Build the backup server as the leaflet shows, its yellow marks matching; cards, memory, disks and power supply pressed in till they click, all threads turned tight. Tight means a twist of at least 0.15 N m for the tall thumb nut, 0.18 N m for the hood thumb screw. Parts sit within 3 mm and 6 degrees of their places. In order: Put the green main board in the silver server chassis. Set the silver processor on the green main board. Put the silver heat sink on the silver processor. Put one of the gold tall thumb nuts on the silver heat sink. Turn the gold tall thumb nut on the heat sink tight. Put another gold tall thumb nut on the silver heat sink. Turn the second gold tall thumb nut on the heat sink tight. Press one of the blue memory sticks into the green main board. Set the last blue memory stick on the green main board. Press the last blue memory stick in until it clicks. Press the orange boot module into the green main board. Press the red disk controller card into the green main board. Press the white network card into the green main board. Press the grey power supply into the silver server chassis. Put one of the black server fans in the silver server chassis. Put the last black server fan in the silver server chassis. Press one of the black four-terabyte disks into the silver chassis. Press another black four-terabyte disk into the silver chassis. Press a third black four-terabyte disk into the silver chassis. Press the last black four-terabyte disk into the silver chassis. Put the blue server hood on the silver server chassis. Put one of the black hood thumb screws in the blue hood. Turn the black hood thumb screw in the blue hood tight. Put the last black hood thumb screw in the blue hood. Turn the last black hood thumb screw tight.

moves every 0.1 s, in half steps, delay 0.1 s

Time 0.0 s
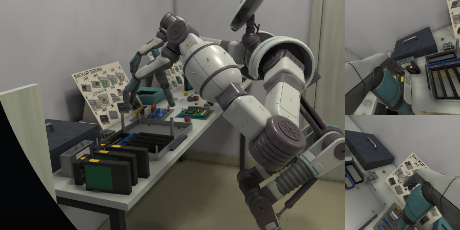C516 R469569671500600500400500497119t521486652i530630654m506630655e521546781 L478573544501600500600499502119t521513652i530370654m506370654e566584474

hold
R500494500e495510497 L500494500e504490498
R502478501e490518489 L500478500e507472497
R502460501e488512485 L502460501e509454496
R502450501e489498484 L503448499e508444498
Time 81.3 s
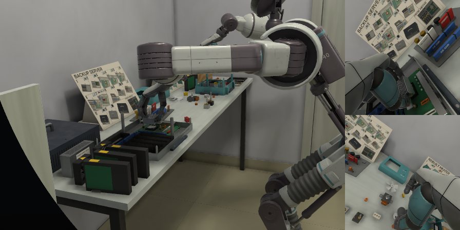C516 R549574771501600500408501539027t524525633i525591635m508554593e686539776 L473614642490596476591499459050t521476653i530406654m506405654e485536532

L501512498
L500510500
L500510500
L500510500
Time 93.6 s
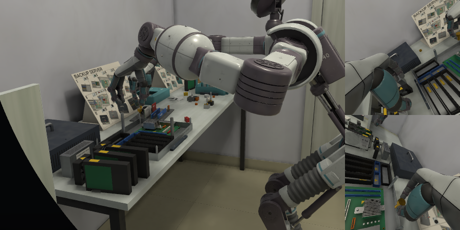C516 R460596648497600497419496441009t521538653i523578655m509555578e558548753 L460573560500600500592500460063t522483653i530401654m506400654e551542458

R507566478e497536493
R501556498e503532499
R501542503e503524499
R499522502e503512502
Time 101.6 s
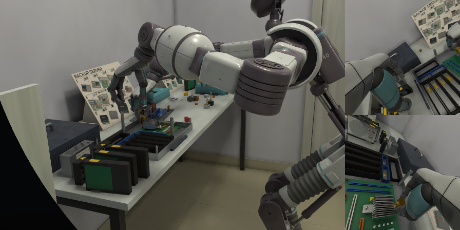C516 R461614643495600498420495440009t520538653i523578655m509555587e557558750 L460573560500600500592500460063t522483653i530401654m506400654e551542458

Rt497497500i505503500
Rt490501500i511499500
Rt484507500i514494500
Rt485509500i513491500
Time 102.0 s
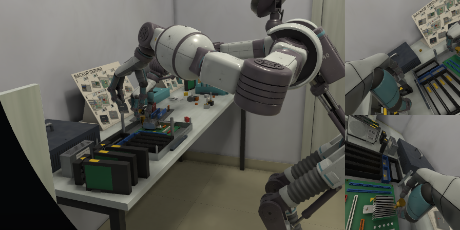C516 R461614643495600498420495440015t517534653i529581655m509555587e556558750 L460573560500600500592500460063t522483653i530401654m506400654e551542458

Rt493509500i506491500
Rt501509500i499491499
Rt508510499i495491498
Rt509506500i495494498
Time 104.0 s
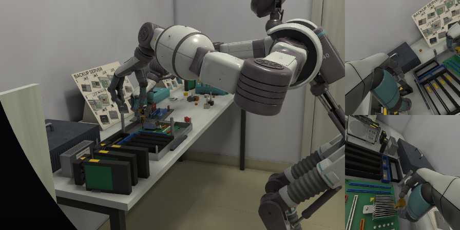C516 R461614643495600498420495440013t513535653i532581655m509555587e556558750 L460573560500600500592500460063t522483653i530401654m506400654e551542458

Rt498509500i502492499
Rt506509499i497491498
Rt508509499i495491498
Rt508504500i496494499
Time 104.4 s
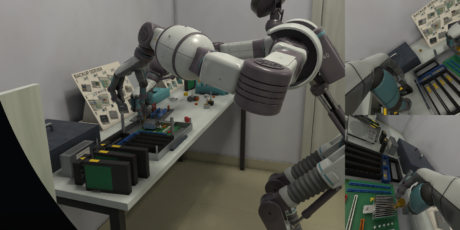C516 R461614643495600498420495440000t505545653i539571655m509555587e556558750 L460573560500600500592500460063t522483653i530401654m506400654e551542458

Rt507503500i495495498
Rt508503500i495496498
Rt509503499i494496497
R500500500502500501500t511503498i494496497
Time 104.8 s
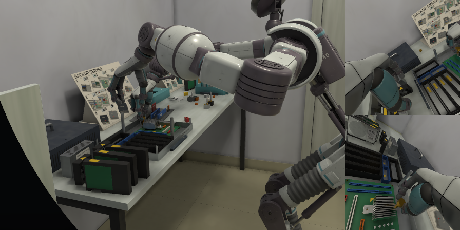C516 R461614643495600498420495440000t508544653i536572655m509555587e557558750 L460573560500600500592500460063t522483653i530401654m506400654e551542458

Rt512504498i493496497
Rt512505498i493495498
Rt511506498i494494498
Ri496493498
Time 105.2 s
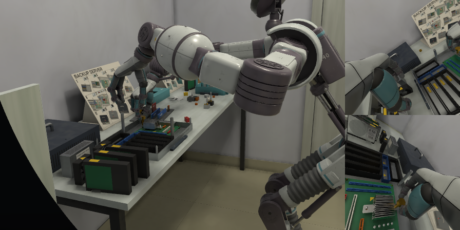C516 R461614643494600499421495440007t515539653i528576655m509555587e556558750 L460574560500600500592500460063t522483653i530401654m506400654e551542458

Rt504498500i498501500
Rt502496500i499504500
Rt501496500i501505500
Rt495498500i505503500
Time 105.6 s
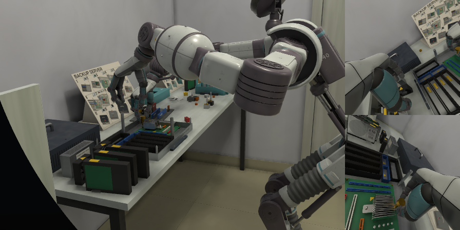C516 R461614643494600499421495440011t520536653i524579655m509555587e556558750 L460573560500600500592500460063t522483653i530401654m506400654e551542458

Rt488502500i511498500
Rt484507500i515493500
Rt487509500i513491500
Rt495510499i505492499
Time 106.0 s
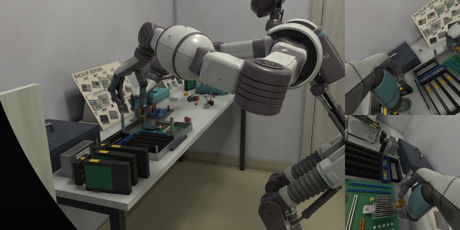C516 R461614643494600499421495440011t509536653i535579655m509555587e556558750 L460573560500600500592500460063t522483653i530401654m506400654e551542458

Rt503510499i498491498
Rt507510499i494491498
Rt508505500i495494499
Rt507503500
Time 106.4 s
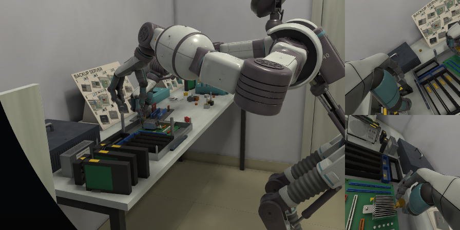C516 R461614643494600499421495440000t506546653i539570654m509555587e556558750 L460573560500600500592500460063t522483653i530401654m506400654e551542458

Rt508502500i496496498
Rt509502500i495496498
Rt510502499i494496498
Rt511503499i493496498
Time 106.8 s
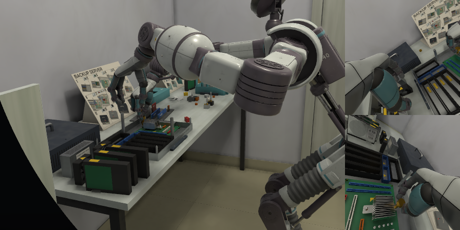C516 R461614643494600499421495440000t508544653i536573655m509555587e556558750 L460573560500600500592500460063t522483653i530401654m506400654e551542458

Rt512504498i493495497
Rt512505498i494494497
Rt510507498i495493498
Rt505499500i496501500
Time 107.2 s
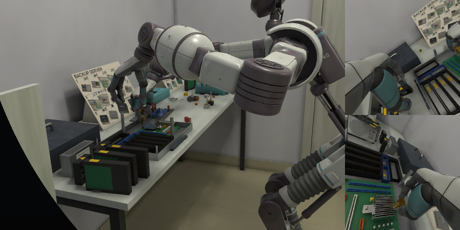C516 R461614643494600499421495440007t516539653i527577655m509555587e556558750 L460574560500600500592500460063t522483653i530401654m506400654e551542458

Rt503497500i499503500
Rt502495500i500505500
Rt498497500i504503500
Rt491500500i509500500
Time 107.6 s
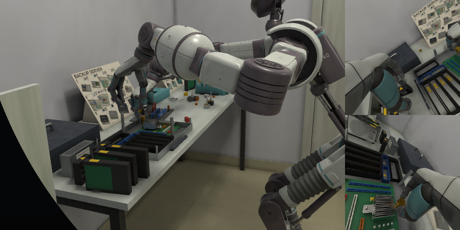C516 R461614643494600499421495440013t520535653i524580655m509555587e556558750 L460573560500600500592500460063t522483653i530401654m506400654e551542458

Rt485506500i514495500
Rt485509500i514492500
Rt491509500i508492500
Rt500509500i501491499
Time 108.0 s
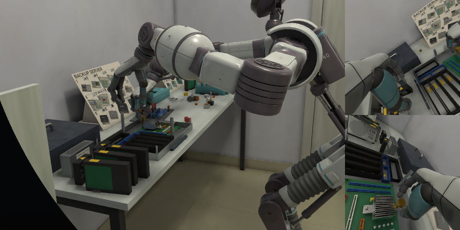C516 R461614643494600499421495440008t506538653i538577655m509555587e556558750 L460573560500600500592500460063t522483653i530401654m506400654e551542458

Rt506510499i495491498
Rt508509499i494491498
Rt507504499i495495498
Rt508503500
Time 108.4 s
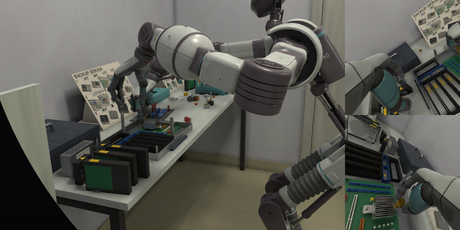C516 R461614643495600499421495440000t506546653i538570655m509555587e556558750 L460573560500600500592500460063t522483653i530401654m506400654e551542458

Rt509503500i495496498
Rt510503499i495497498
Rt511503499i494496498
Rt511504498i493496497
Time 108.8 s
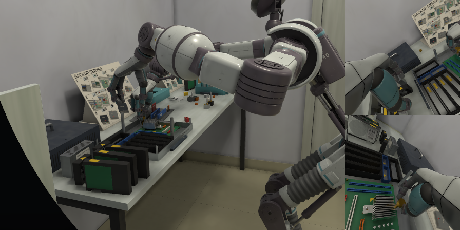C516 R461614643494600499421495440001t509543653i534573655m509555587e556558750 L460573560500600500592500460063t522483653i530401654m506400654e551542458

Rt511505498i493495498
Rt511506498i494494498
hold
Rt504498500i498502500
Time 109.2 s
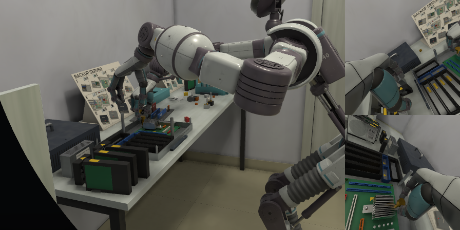C516 R461614643495600499421495440008t517538653i525577655m509555587e556558750 L460574560500600500592500460063t522483653i530401654m506400654e551542458

Rt502495500i500505500
Rt500496500i502505500
Rt494499500i507502500
Rt487504500i512497500
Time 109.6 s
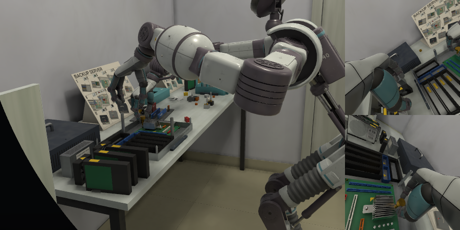C516 R461614643494600499421495439014t520534653i524581655m509555587e556558750 L460573560500600500592500460063t522483653i530401654m506400654e551542458

Rt484508500i514492500
Rt489509499i511491499
Rt497509499i504491499
Rt504509499i497491498
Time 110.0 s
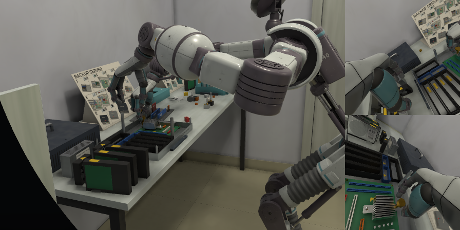C516 R461614643494600499421495440005t504540653i540575655m509555587e556558750 L460573560500600500592500460063t522483653i530401654m506400654e551542458

Rt507509499i494491498
Rt507505501i495494499
Rt507504500i496495499
Rt508503500i495496498
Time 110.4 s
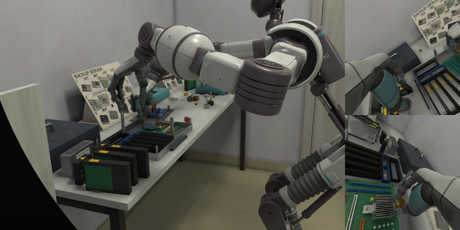C516 R461614643494600499421495440000t506545653i538570655m509555587e556558750 L460573560500600500592500460063t522483653i530401654m506400654e551542458

R499502502t510503499i495496498
Rt511503498i494496497
Rt511504498i493496497
Rt511505498i493495497
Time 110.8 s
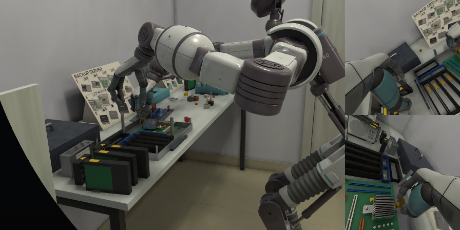C516 R461614643494600499421495439003t510542653i533574655m509555587e556558750 L460573560500600500592500460063t522483653i530401654m506400654e551542458

Rt511506498i494494498
Ri496493498
Rt504499500i497501500
Rt502496500i499504500
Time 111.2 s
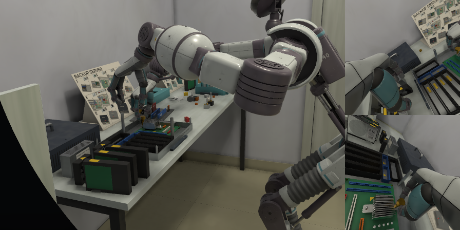C516 R461614643495600499421495440008t519538653i525578655m509555587e556558750 L460573560500600500592500460063t522483653i530401654m506400654e551542458

Rt501495500i500505500
Rt497497500i505503500
Rt490501500i511499500
Rt485507500i515494500
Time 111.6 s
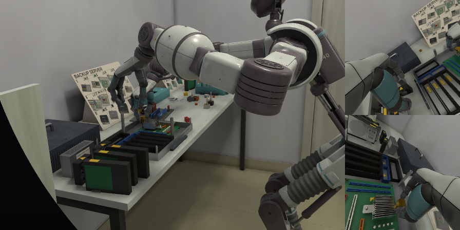C516 R461614643494600499421495440015t520533653i525582655m509555587e556558750 L460573560500600500592500460063t522483653i530401654m506400654e551542458

Rt486510500i513491500
Rt493509500i506491500
Rt501509500i499491499
Rt507509499i495491498
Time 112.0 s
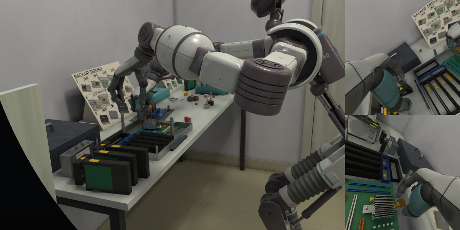C516 R461614643494600499421495440003t503542653i541574655m509555587e556558750 L460573560500600500592500460063t522483653i530401654m506400654e551542458

Rt509506500i495493498
hold
Rt507502500i496496498
Rt508502499i495496498
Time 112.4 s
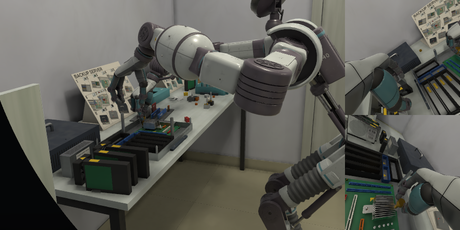C516 R461614643494600499421495440000t507546653i538571655m509555587e556558750 L460573560500600500592500460063t522483653i530401654m506400654e551542458

Rt509502499i493497498
Rt511502499i493496498
Rt512504498i493495497
Rt512505498i494494497
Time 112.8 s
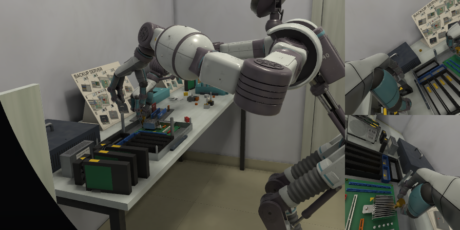C516 R461614643494600499421495440004t511541653i532575655m509555587e556558750 L460574560500600500592500460063t522483653i530401654m506400654e551542458

Rt510507498i495493498
Rt505499500i496501500
Rt503497500i498503500
Rt502495500i500505500
